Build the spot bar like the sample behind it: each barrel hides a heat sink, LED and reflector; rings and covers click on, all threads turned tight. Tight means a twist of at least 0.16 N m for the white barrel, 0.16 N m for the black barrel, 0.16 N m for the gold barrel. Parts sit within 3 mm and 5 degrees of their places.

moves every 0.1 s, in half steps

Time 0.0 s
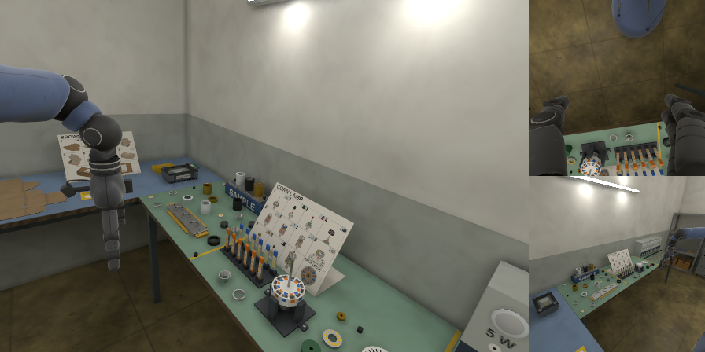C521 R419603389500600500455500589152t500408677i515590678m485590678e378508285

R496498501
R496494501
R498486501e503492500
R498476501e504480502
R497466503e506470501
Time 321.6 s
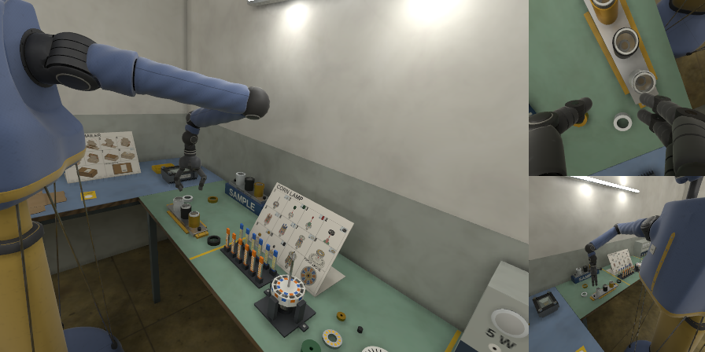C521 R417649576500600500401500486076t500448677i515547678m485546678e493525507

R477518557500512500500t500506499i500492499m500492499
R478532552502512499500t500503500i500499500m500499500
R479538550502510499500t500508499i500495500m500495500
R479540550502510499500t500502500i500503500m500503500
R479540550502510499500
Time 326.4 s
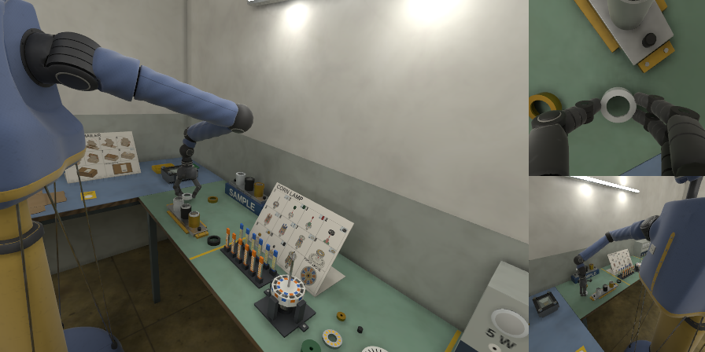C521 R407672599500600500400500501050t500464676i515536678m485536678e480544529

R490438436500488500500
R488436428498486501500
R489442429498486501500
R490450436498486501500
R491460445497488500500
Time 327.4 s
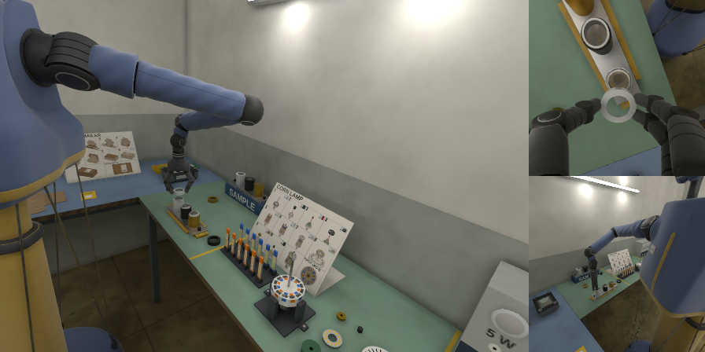C521 R404653572500600501402500482050t500464676i515536678m485536678e489533515

R497504497
hold
hold
hold
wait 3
R500498487
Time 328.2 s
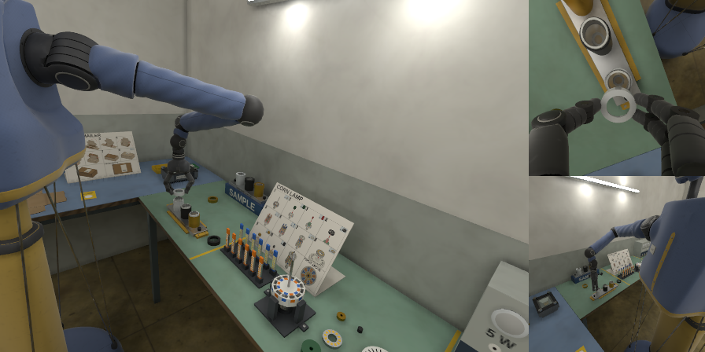C521 R404654572500600500402500482050t500464676i515536678m485536678e489534515

R503498472
R505498462
R505500462
R503504472
R500510484
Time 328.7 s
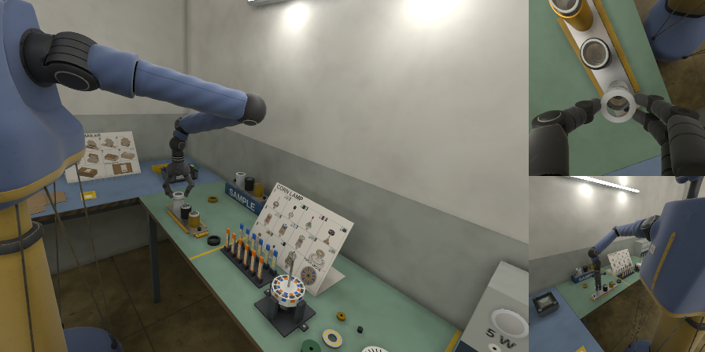C521 R405655564500600501402500482050t500464676i515536678m485536678e491532510

R499516493
R499520496
R497518497e498498504
R497512497e498500501
Re500500497
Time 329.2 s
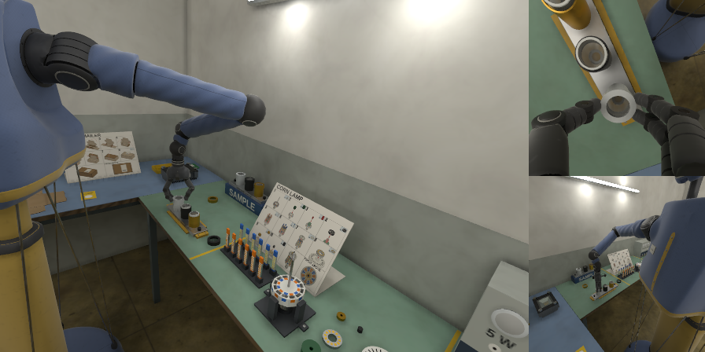C521 R406660564500600500402500482050t500464676i515536678m485536678e491533511

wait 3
Rt500510498i500492499m500492499
Rt500499500i500499500m500499500
Rt500499500i500501500m500501500
Rt500498500i500502500m500502500
Ri500502500m500502500
hold
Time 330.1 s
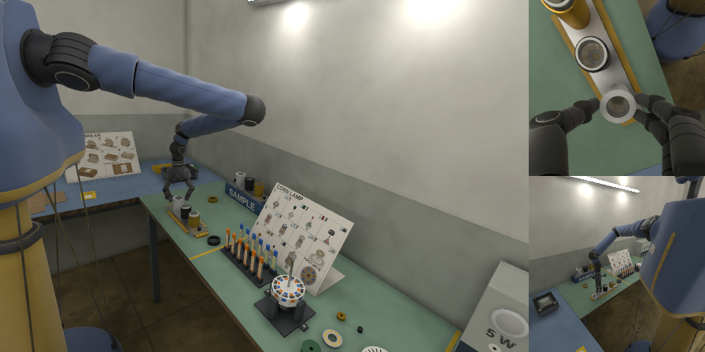C521 R406660564500600500402500482055t500461676i515539678m485539678e491533511

R497492500
R497482500
R499476498
R500476497
R503480497t500499500
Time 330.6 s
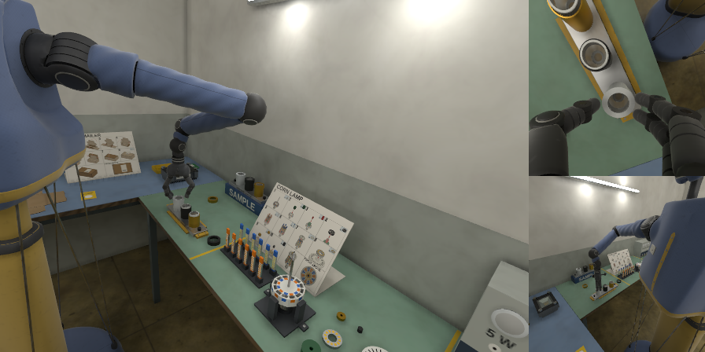C521 R406656564500600500402500482056t500461676i515539678m485539678e491531510

R504486499
R504492499
hold
hold
Rt500504500i500496500m500496500
Rt500512500i500488500m500488500
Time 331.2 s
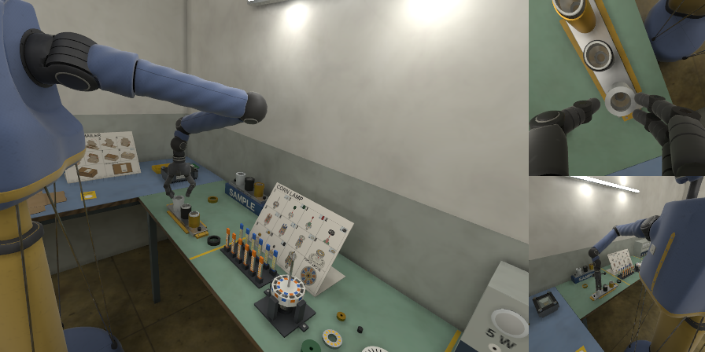C521 R407655564500600500402500482052t500462676i515537678m485537678e492530509

Ri500488500m500488500
Rt500503499i500497499m500497499
Rt500513496i500490497m500489497
Rt500504499i500497499m500497499
Rt500514496i500489497m500489497
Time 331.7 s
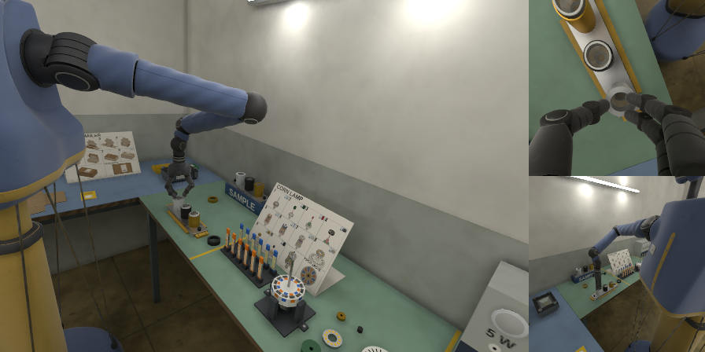C521 R407655564500600500402500482025t500477674i515524676m485524676e492530509

Rt500496503i500501502m500502502
Rt500503500i500498500m500497500
R499502498t500493503i500505502m500505502
R499506498i500503501m500503501
R497508497
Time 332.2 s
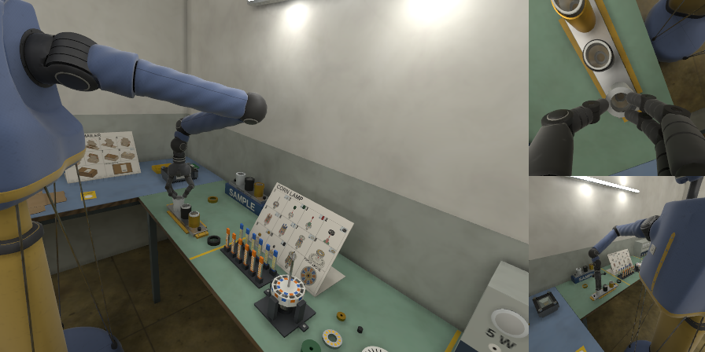C521 R407656564500600500402500482027t500474676i515524677m485524677e492531509

R497510497
R499514498i500502501m500502501
R499516498m500503502
R502520499i500503502m500504502
R502524499i500504503
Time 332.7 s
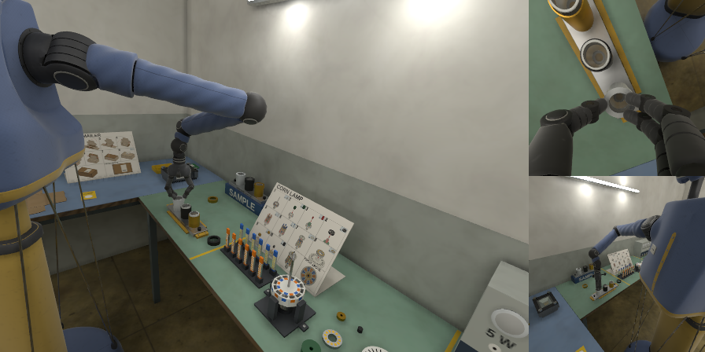C521 R406657564499600500402499482027t500473677i515522676m485522676e492531509

R502528499i500506504m500506504
R502532499m500507504
Ri500507505m500508505
Ri500508505m500509505
Ri500509505m500510505
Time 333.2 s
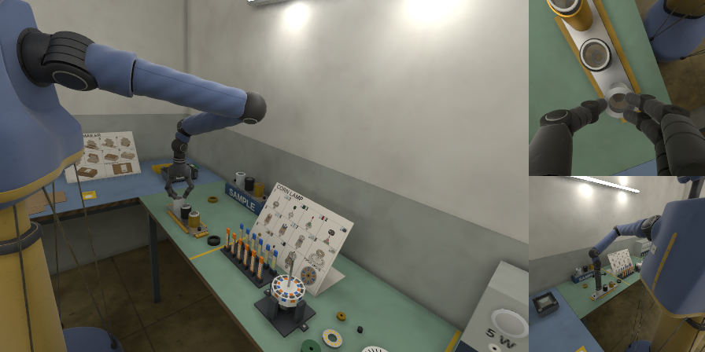C521 R406657564498600500402498482027t500472677i515522676m485522676e492531509

R502532499501500494500i500510506m500511506
R502528499t500496500i500516506m500517506
R503508497t500486499i500527505m500528504
R505484493t500476499i500538504m500539503
R516460472t500484499i500539501m500539500
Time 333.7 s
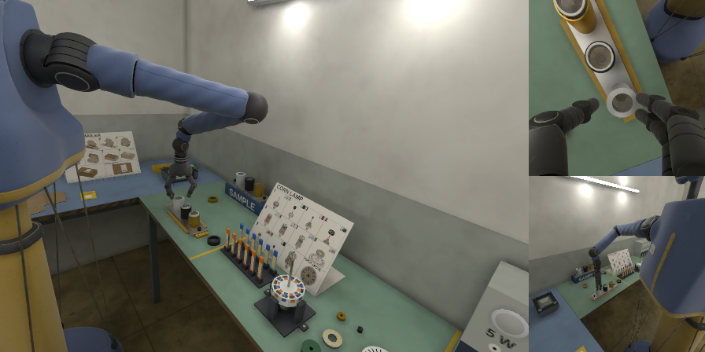C521 R408655563499600500402499482072t500455676i515549681m485550680e493530507

R535442451502498496500t500493500i500521498m500516498
R554446430t500500501i500495498m500493499
R565464419499498498500i500486499m500486500
R571480416499498498500i500487499
R573490418500496500500m500494500
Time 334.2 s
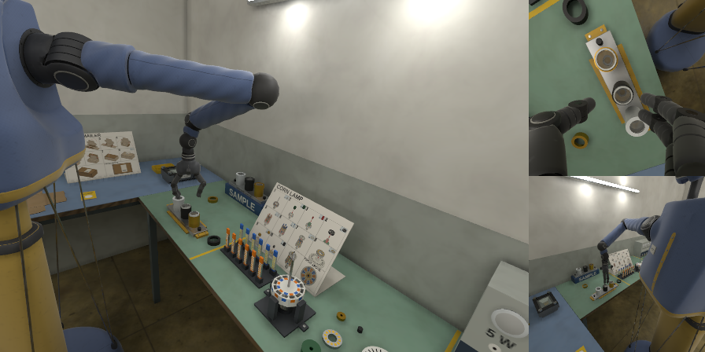C521 R425645544500600500402500480073t500453677i515548678m485548679e500512486

R573496418i500497500
R573500415498498501500
R571510416500498500500e499424410
R571520419500498500500e495438421
R568532422500498500500
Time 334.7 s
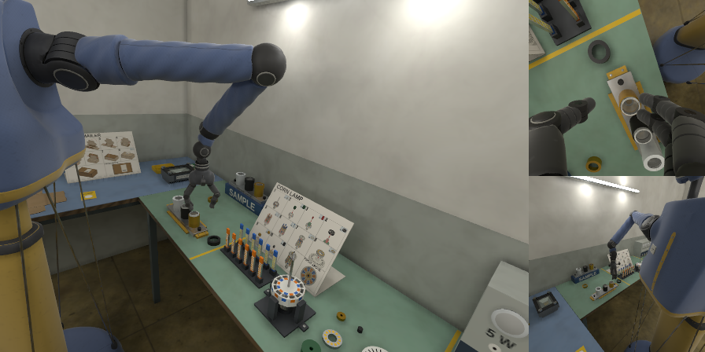C521 R446649523500600500403500477071t500453677i515546678m485546679e501492462

R565544424500498500500
R559554434500498500500
R555560440500498500500
R542556450
R531546462
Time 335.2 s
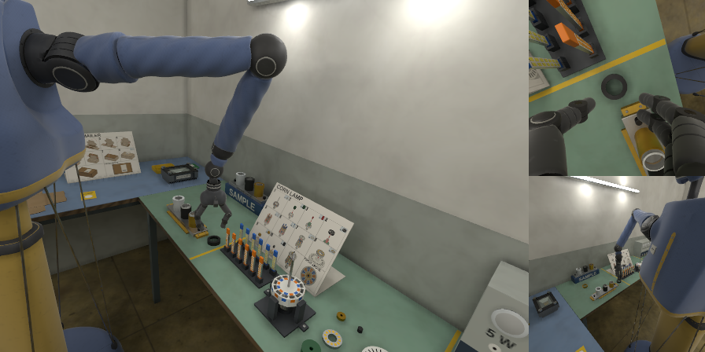C521 R460664507500600499403500476071t500453677i515546678m485546679e500487457

R520536474502498499500
R512528483
R505520491
R502514496
R499506498
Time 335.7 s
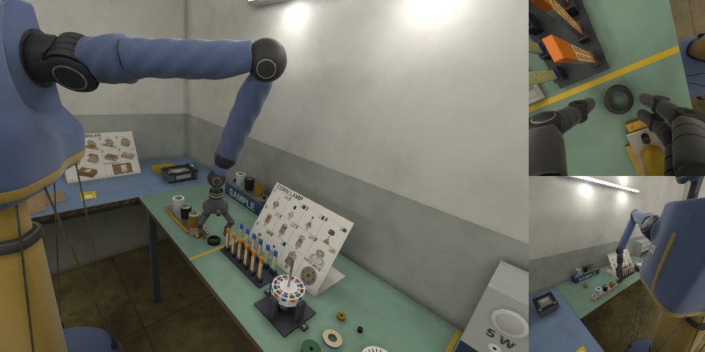C521 R463671504500600500403500475071t500453677i515546678m485546679e500489459

hold
hold
hold
hold
R497498500
hold
R497498500
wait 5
R497508500
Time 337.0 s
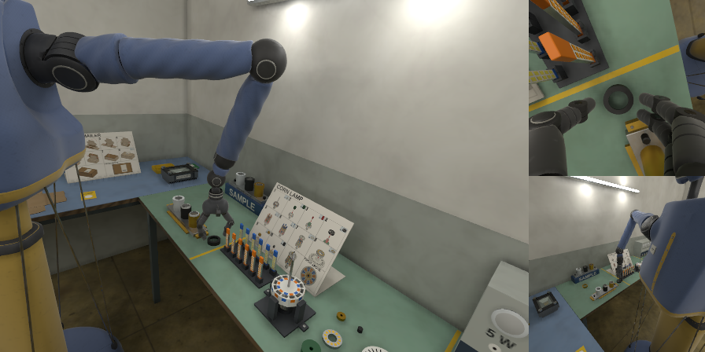C521 R463671504500600500403500475071t500453677i515546678m485546679e500490460

R496518501
R496522501
R497520500
R499516498
R499510498
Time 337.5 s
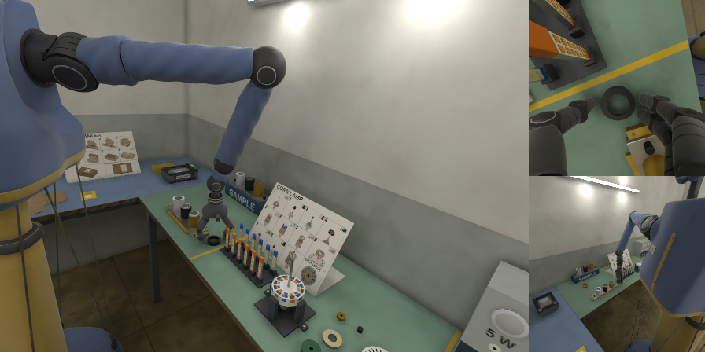C521 R463677504500600500403500475071t500453677i515546678m485546679e501494464

hold
hold
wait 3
R499498498t500505500i500495500m500495500
hold
Rt500505500i500495500m500494500
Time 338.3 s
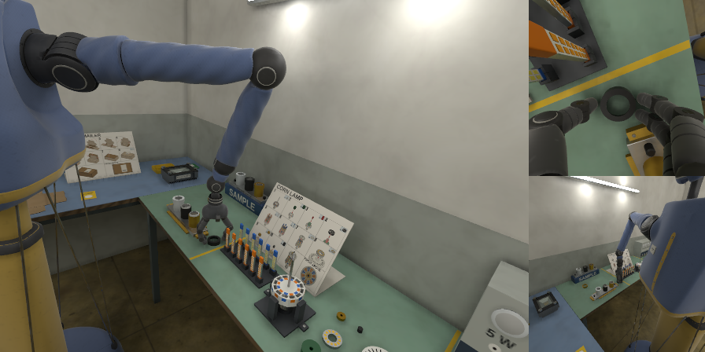C521 R463677504500600500403500475063t500457677i515542678m485542679e501495464

Rt500505500i500495500m500494500
Rt500505500i500495500m500494500
Rt500506500i500495500m500494500
Rt500506500i500495500m500494500
Rt500502499i500499499m500498499
Rt500508498i500494499m500493498
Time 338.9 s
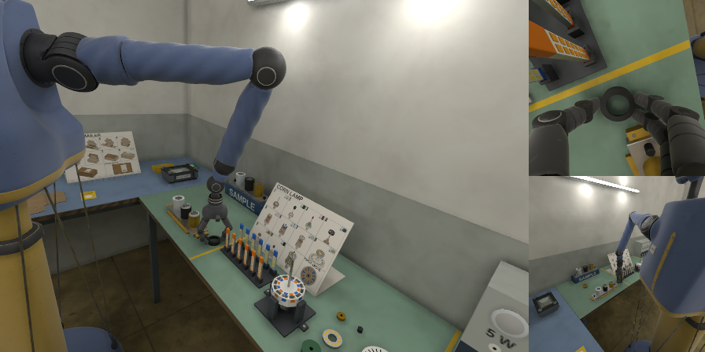C521 R463677504500600500403500475052t500462677i515537678m485536679e501495464

Rt500516495i500488497m500487496
Rt500521494i500484497m500484496
Rm500484496
Ri500485496
hold
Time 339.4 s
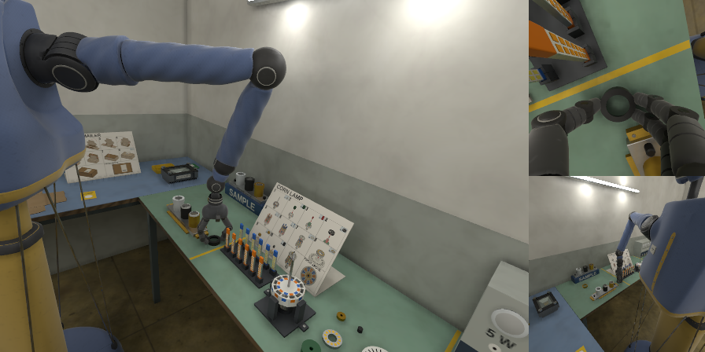C521 R463677504500600500403500475049t500463676i515536678m485535678e501495464

hold
R496480501
R489460506
R477440519500496500500e497478474
R464428535500494500500e497482474
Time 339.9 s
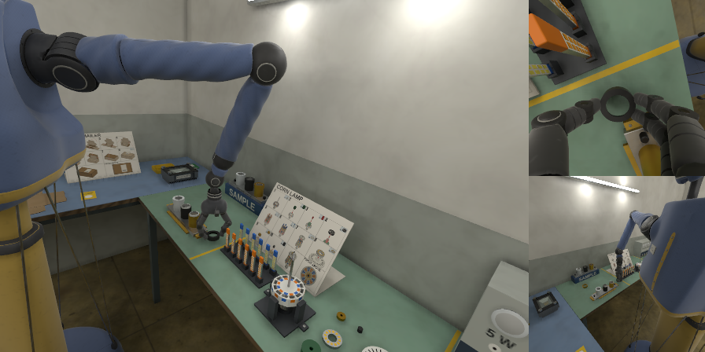C521 R461670506500600500404500474049t500463676i515535678m485535678e500491460

R455420547500494500500e498484481
R451420550500492500500e498492491
R447426556498490501500
R443440559498490501500
R435460569500490500500
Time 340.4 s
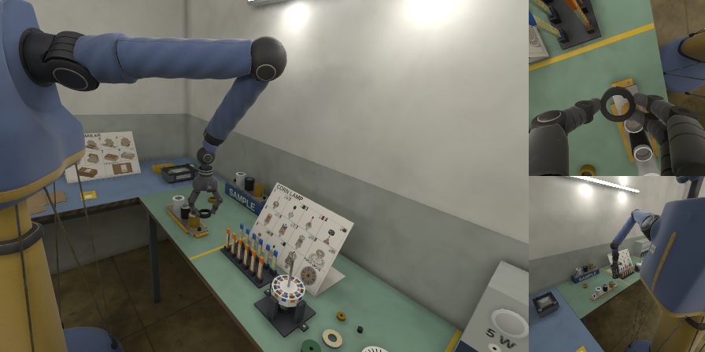C521 R447651520500600500406500466049t500463676i515535678m485535678e500489459

R428478576499488498500
R422492581499488498500
R423500583500488500500
R427508578500488500500
R431512571500488500500
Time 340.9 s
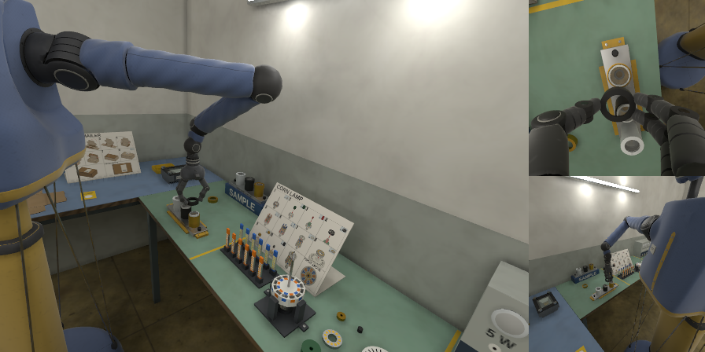C521 R428649541500600500410500456049t500463676i515535678m485535678e500509481

R440512559500490500500
R453510546500492500500
R465510533502494499500
R474510521502496499500
R483510511
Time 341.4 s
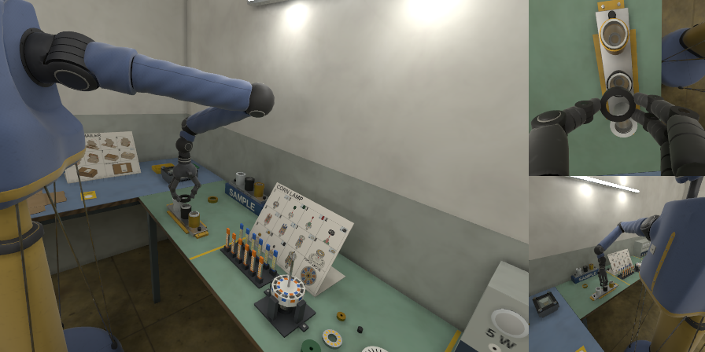C521 R416653553500600500413500450049t500463676i515535678m485535678e497522496

R492508506
R497504500
hold
hold
hold
